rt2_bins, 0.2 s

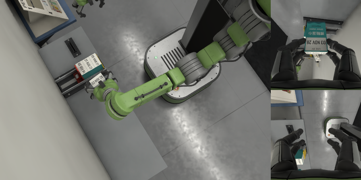R 447 -296 166, -3 0 -100, -100 0 3, 69, tips 18 -43 147, 18 43 147, -18 43 147, -18 -43 147. L 587 24 192, 6 -65 -76, 100 10 0, 53, tips 19 35 146, 18 -34 146, -18 -34 146, -18 35 146. Base. Camera 603 334 1343, -11 -17 -98, -85 52 0

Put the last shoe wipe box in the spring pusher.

0 128 128 128 128 128 128 113 128 128 128 128 128 128 128 128 128 128 128 128 128 117 130 128 128 181 178 128 128 128 128 128 128 128 128 128 128 128 128 128 128 128
